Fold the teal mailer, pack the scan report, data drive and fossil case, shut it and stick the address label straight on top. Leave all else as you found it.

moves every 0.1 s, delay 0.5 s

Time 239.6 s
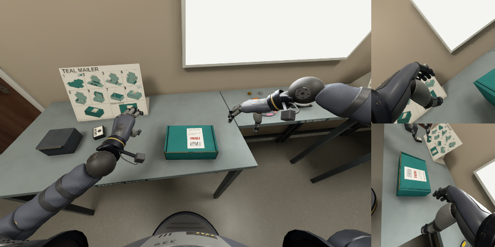C547 R559598336500600500417500556089t515495624i521599625m504599625r487598621l472598606e632543265 L449600341509567573491574433062t515492624i522415626m504414625r488415622l472412609e380606242 E500548

hold
hold
hold
hold
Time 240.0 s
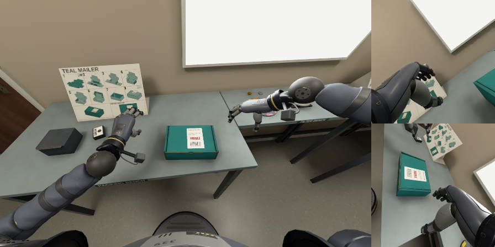C548 R559598336500600500417500556089t515495624i521599625m504599625r487598621l472598606e632543265 L449600341509567573491574433062t515492624i522415626m504414625r488415622l472412609e380606242 E500548

done
